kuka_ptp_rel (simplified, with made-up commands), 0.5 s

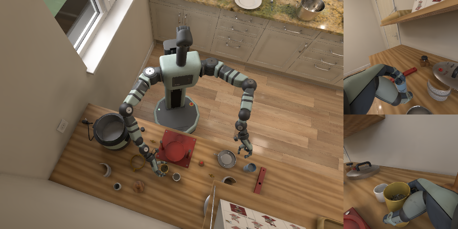R joints 97 43 41 74 -14 -4 -7, 672 -222 62, 24 78 -58, 96 -29 0, 69, tips 13 -1 105, 17 80 107, 3 81 105, -10 82 102. L joints 107 44 82 79 59 26 4, 691 281 220, 49 -38 -79, -62 -78 -1, 32, tips 12 -17 104, 20 -61 105, 5 -61 105, -8 -34 56. Torso joints 744. Base. Camera 868 -203 1527, -37 6 -93, 17 98 0

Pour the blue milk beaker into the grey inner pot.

R: GRIP(62.8)
R: SET_thumb({thumb_x 0.2, thumb_y 4.8, thumb_z 0.1})
R: SET_index({index_x 0.7, index_y 4.6, index_z -1.0})
R: SET_middle({middle_x 0.1, middle_y -7.5, middle_z 0.0})
R: SET_ring({ring_x 0.1, ring_y -7.4, ring_z 0.0})
L: GRIP(31.4)
